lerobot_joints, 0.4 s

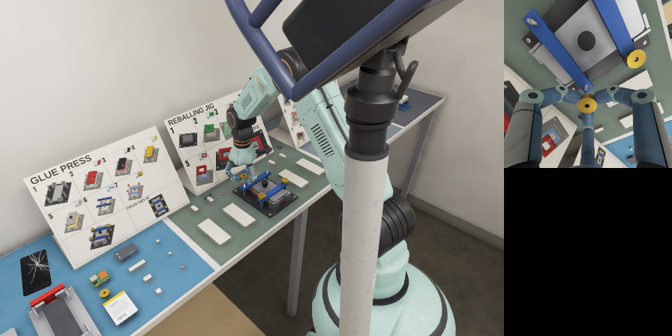R joints 16 32 99 3 42 -126, 480 -146 87, 0 0 -100, -30 95 0, 21, tips 0 -19 132, 16 9 132, -15 9 132. Torso joints 280. Base. Camera -145 566 839, 51 -62 -59, -78 -63 -1
{"j1.pos": 16.4, "j2.pos": 32.1, "j3.pos": 98.5, "j4.pos": 3.3, "j5.pos": 42.4, "j6.pos": -126.2, "grip.pos": 14, "thumb_x.pos": 0.0, "thumb_y.pos": -19.4, "thumb_z.pos": 131.9, "index_x.pos": 16.0, "index_y.pos": 8.6, "index_z.pos": 131.6, "middle_x.pos": -15.0, "middle_y.pos": 8.5, "middle_z.pos": 131.6, "t1.pos": 280.0, "forward.pos": 0.0, "left.pos": 0.0, "turn_left.pos": 0.0}

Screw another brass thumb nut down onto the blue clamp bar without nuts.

{"j1.pos": 16.5, "j2.pos": 32.3, "j3.pos": 98.6, "j4.pos": 2.8, "j5.pos": 42.0, "j6.pos": -127.2, "grip.pos": 4, "thumb_x.pos": 0.0, "thumb_y.pos": -15.4, "thumb_z.pos": 129.9, "index_x.pos": 11.0, "index_y.pos": 5.6, "index_z.pos": 128.6, "middle_x.pos": -11.0, "middle_y.pos": 4.5, "middle_z.pos": 129.6, "t1.pos": 280.0, "forward.pos": 0.0, "left.pos": 0.0, "turn_left.pos": 0.0}
